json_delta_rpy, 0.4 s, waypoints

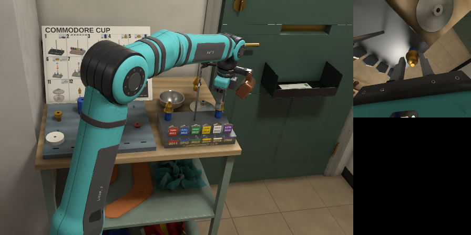R 658 -404 881, 0 0 -100, 94 -33 0, 35. Camera -502 -244 1590, 82 0 -57, 5 -100 8

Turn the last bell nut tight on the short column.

{"arm": {"position": {"x": 0.4, "y": -0.5, "z": -0.3}, "rotation": {"roll": 0.2, "pitch": 0.2, "yaw": -9.5}, "grip": 0.20}}
